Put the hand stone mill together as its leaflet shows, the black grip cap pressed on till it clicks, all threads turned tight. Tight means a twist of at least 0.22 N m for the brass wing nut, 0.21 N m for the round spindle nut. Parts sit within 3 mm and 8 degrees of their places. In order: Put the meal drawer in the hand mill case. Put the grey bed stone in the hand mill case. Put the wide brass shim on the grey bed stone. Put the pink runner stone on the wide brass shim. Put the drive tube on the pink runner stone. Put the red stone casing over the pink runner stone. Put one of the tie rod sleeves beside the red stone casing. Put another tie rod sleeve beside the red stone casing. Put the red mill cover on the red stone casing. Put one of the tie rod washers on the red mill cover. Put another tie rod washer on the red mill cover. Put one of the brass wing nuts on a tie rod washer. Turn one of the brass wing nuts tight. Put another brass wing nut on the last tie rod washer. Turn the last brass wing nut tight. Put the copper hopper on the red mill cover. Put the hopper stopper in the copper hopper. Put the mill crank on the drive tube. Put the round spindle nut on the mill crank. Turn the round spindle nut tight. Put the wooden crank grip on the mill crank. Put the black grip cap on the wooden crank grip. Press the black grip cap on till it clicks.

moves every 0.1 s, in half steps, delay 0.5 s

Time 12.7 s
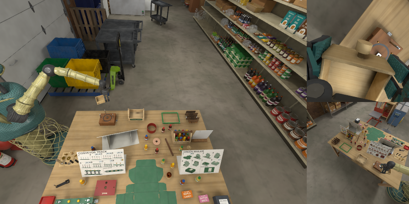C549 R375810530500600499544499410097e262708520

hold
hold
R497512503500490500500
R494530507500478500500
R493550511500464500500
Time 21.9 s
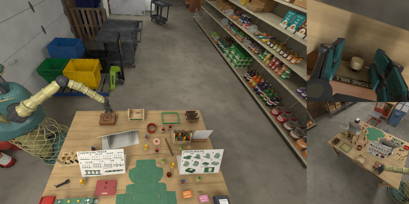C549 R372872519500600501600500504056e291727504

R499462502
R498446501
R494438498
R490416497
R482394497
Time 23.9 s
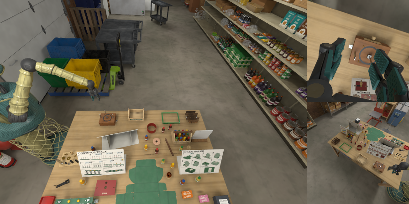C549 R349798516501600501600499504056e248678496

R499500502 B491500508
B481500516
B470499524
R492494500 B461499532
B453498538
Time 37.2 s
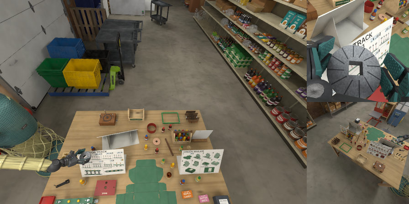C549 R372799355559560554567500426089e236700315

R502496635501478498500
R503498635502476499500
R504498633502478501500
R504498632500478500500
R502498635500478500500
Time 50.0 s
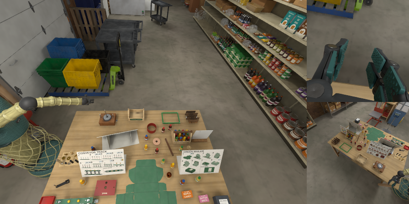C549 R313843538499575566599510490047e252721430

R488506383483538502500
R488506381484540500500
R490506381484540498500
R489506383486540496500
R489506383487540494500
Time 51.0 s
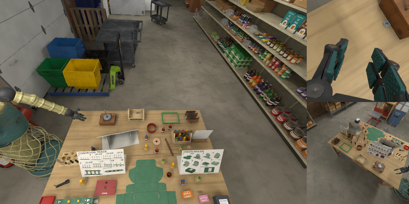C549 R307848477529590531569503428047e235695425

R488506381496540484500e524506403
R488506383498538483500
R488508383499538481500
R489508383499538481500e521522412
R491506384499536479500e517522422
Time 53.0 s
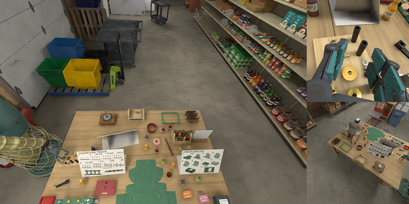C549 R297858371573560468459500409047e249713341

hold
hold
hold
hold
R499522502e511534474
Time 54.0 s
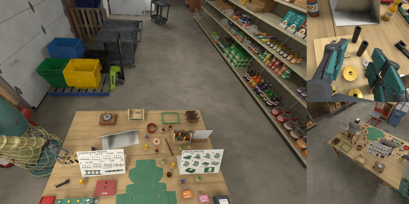C549 R297858371573560467459500409047e250716339

R499510504
hold
hold
R500500500500500500478
hold
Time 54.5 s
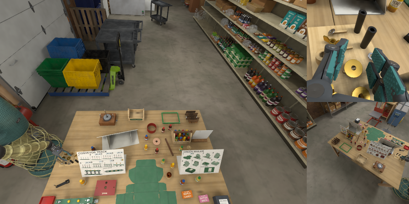C549 R297871371573560467459500409047e255732330

hold
hold
hold
hold
hold
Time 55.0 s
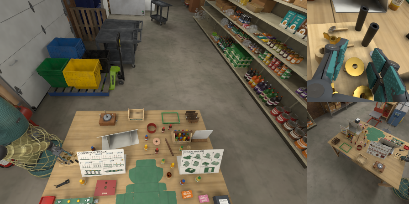C549 R297872371573560467459500409040e255733330

hold
R498498501
hold
R499498502
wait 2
R499480502
R499458502
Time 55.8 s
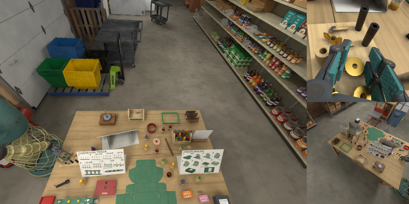C549 R297872371573560467459500409036e255733330

R499440502
R503428505500498500500e463436492
R513408520500494500500e452418500
R525392540500488500500e445408506
R537394562500480500500e450414516
R549408581500474500500e464430526
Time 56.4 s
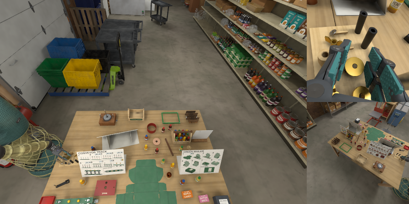C549 R297866371573560467459500409036e251727328

R560428594500468500500e481450534
R565446600500466500500e491466535
R566460604500464500500e502480538
R565468606502464501500e509492536
R567472607502462499500e514498535
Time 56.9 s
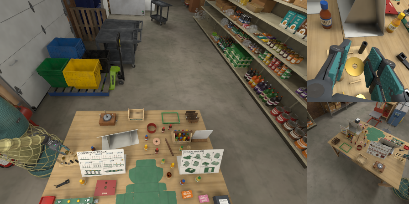C549 R303841381576560476470500404036e239705331

R566474609502462499500
R566474609502462501500
R566474609502462501500
R567476607502462501500e524512542
R567476607501462498500e525512546
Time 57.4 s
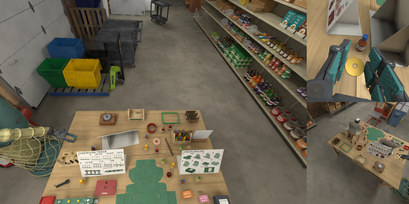C549 R321828409580561501501500400036e240700343

R567474607501462498500e527518546
R566476609502462501500
R567476607502464501500
R567476605502464499500
R567474607501462498500
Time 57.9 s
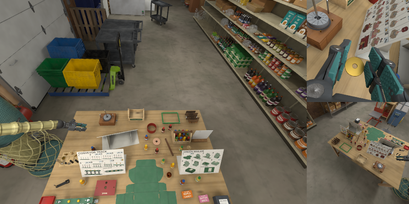C549 R337822435575561525531500405036e244701353

R567476607500462500500
R569476607502464501500
R567478605502466499500
R560486594502468499500e540574560
R548496577502474499500e536576551
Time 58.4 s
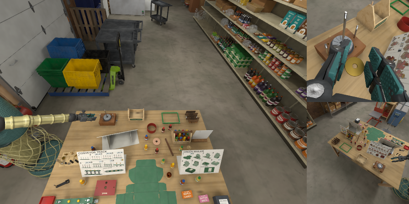C549 R355814464563560549561501421036e252706368

R533512548502484499500e528564534
R519522524501492498500e519546515
R506516508e512524501
Re504508499
hold
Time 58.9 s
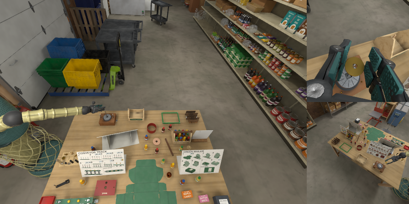C549 R372808492543561567584501445036e261720389

hold
R497502495
R495504488499500502500
R492504483498500501500
R490502483497500503500
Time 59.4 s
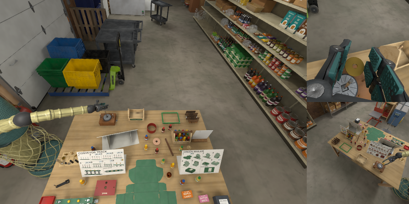C549 R377811499538560570588500452036e265730394

R490504485497500503500
R491506487
R496504491
R499502496498500499500
R499504498
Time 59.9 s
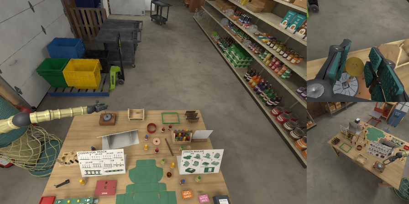C549 R375812497538561570588500452036e264728392

R498506501
R500508500
R500508500
R500508500
R498506501
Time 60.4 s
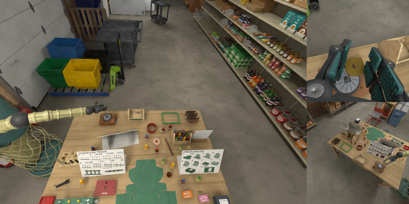C549 R374813494537563569588501452036e264727391

hold
hold
hold
R498526499
R498552499
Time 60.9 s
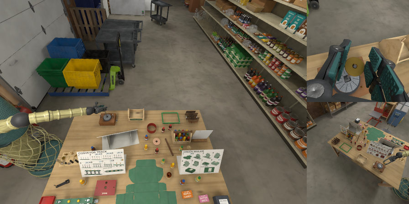C549 R374815494537563569588501452036e264728391

R498574501
R498584501
R498586501
R498584501
R498582501
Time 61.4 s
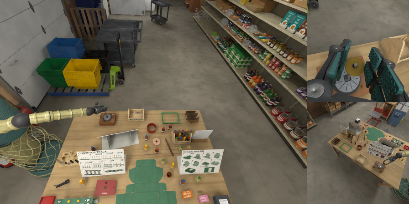C549 R374818494537563569588500452036e265729391

R498576501
R496556501
R496532501500500500513
R496512501
hold
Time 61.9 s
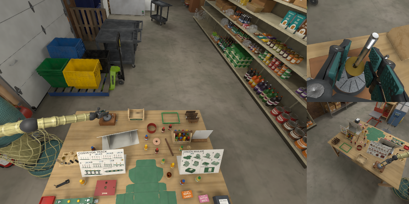C549 R374840494537563569588500452036e270744390

hold
hold
hold
R500480500
R500458500
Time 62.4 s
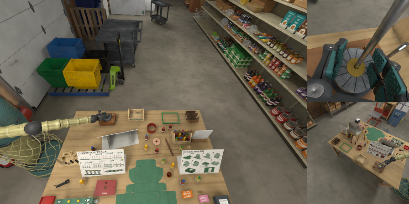C549 R374851494537563569588500452050e273753389

R500440500
R499432502
R499408502
R500384500e475422502
R500370500e470418503
R500378500e468424510
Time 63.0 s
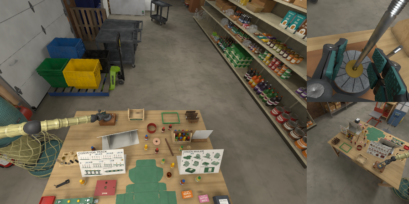C549 R374845494537563569588500452050e271747389

R499408502e474442512
R499442502e483464508
R502472501e493484504
Re498496501
R500500500
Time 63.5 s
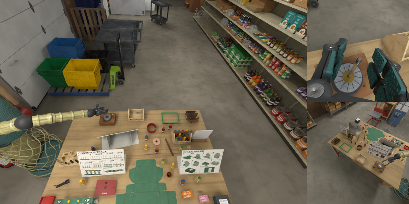C549 R374817494537562569588500452050e264727390

hold
hold
B501500503
B502500509
B504500515
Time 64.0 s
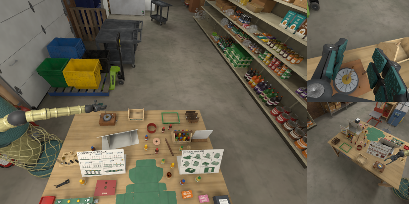C549 R374806494537563569588500452050e262722392

B507500521
R501500504 B509500526
B510500532
R499500502 B511500538
R497500503 B513501543
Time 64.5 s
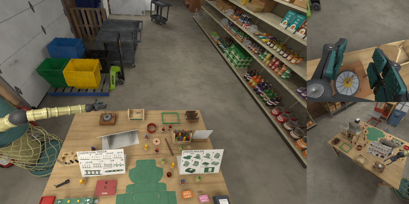C549 R373806499536563569589500454050e263722393

B515501549
R499500504 B516501553
B518501558
R498498501 B519501564
B520501567
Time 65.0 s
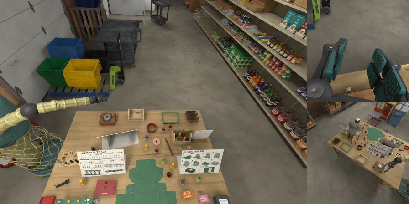C549 R369806530527563573594500465050e272723410

R499500504500498500500 B521501571
B522502574
R498500501 B523502578
B524502578
B525502581
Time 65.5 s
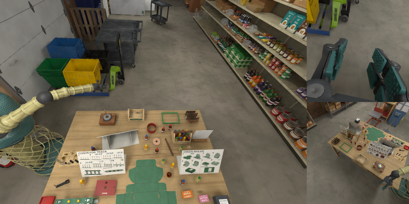C549 R351806585510563577599501487050e282722445

B525502583
B525502583
B525502585
B525502585
R496498499 B525502586
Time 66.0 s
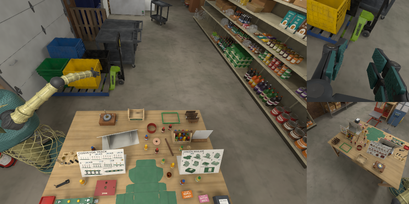C549 R304806654484563576598501520050e284723504

B525502584
B525503584
B524502581
B523502577
B523502577
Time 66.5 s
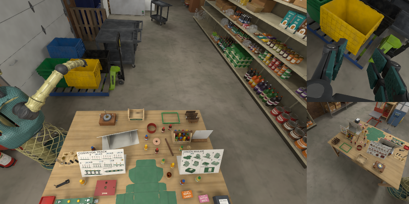C549 R247806700463563568588501547050e272723545

R501498498 B522502573
B521502570
B519502566
B518502562
B517502557
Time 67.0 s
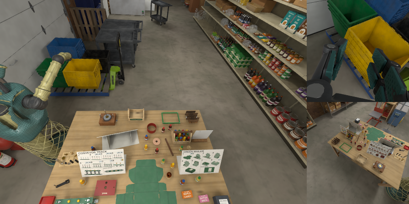C549 R166806730442563552568501574050e238723597

B515502552
R502500501 B514502547
B512502542
R502498499 B510502535
B509502530
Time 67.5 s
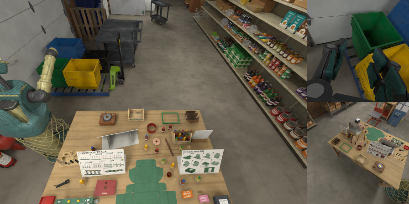C549 R104806735432563537548500588050e205723622

R502498501 B507502524
R502498501 B505501518
B503501513
R504496499500502500500
B502501501
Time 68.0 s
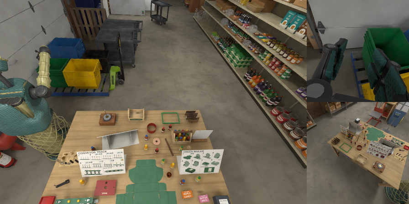C549 R068806731427563527535500594050e186723632

B506501495
B510501488
B515501478
R504500501 B520501470
R504500501 B525500461
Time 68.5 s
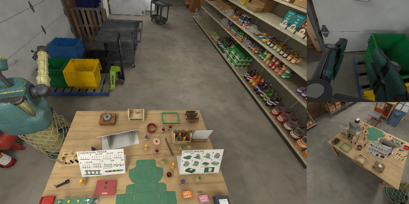C549 R058806729426563524532500595050e178722636

R503502503 B530500453
B535499447
B539498440
R504498501 B543497435
B546497433
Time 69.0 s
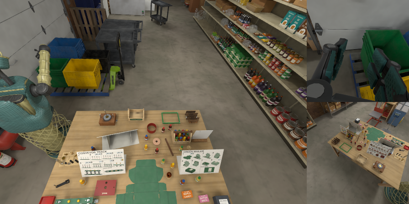C549 R070806743428563529538500593050e184722644

B549496430
R500502500 B553495426
B557495424
B558495424
B561494421
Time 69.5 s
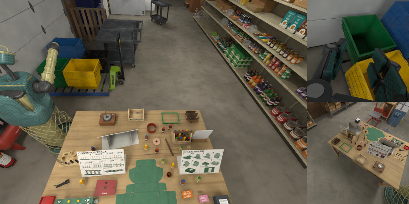C549 R115806776435563542554500584050e208722657

B562494420
B564493420
B564493421
B566494422
B566494423
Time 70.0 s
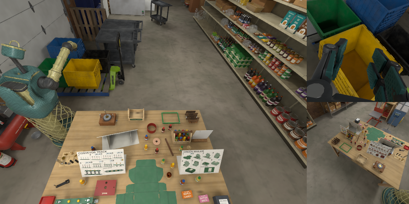C549 R181806805447563556573501568050e238722666

B565494421
B564494423
B563494425
B562494426
B560495429
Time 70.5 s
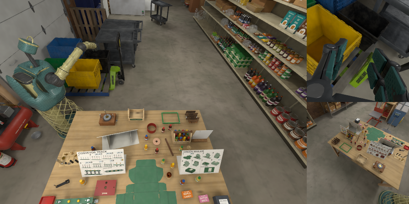C549 R269806818466563570590501543050e282722667

B558495432
B555495433
B552496438
B549496444
R495498503 B546496447
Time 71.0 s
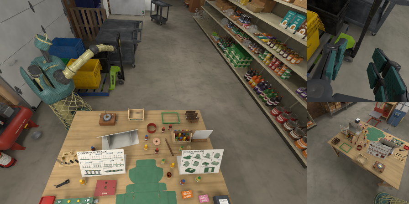C549 R364806802490563577599501512050e332722654

B543497452
B539497458
R498498501 B534498463
B530498470
B526499474
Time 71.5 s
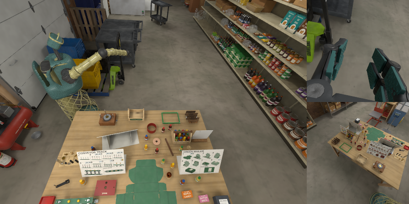C549 R424806773508563577599501489050e356722638

R499498502 B521499481
B516499486
R495496505 B511499489
B506499495
hold
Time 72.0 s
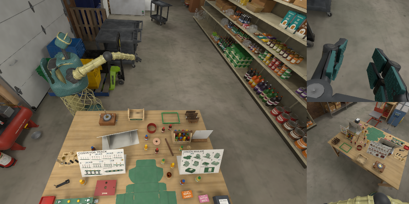C549 R464806743521563575596501473050e375723620

B503499497
B508499493
B512499492
B516499493
R499502502 B521499492
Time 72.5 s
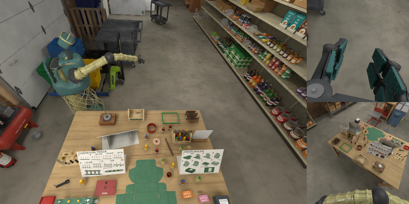C549 R474806736524563574595501469050e382722615

B526499492
B530500492
B535500491
B539500487
B542500484
